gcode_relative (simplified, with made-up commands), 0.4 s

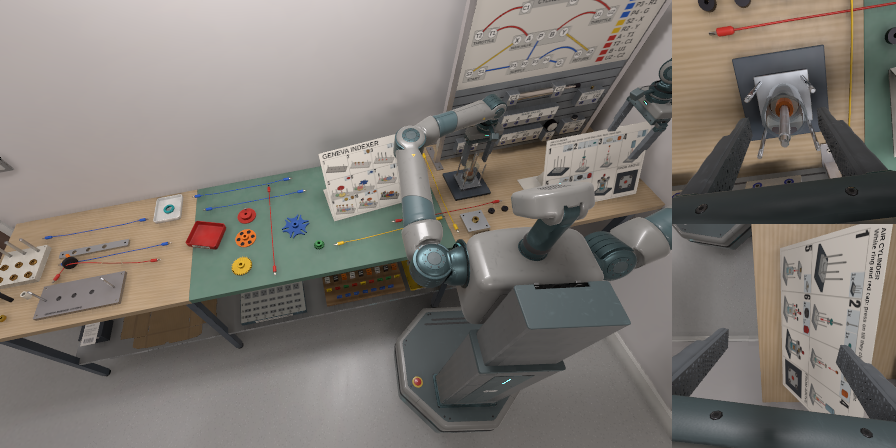R 484 -472 346, 0 0 -100, 100 0 0, 128. L 633 -65 154, 0 0 -100, -16 99 0, 78. Base. Camera -378 445 1192, 58 6 -82, -2 -100 -8

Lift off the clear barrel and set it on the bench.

T2 G91 G1 X0.2 Y-0.1 Z-30.7
